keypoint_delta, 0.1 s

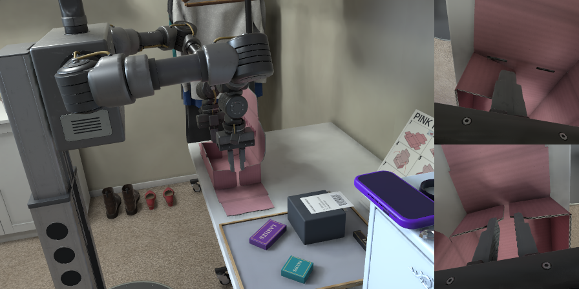R 16 595 1135, 0 100 -1, -98 0 -21, 21. L -53 619 1360, 7 95 -30, 98 0 20, 0. Base. Camera 1491, -3 41 91, 100 8 0

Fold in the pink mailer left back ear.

R501509499503500501494500499 L501503550514492484514494484 B500500500
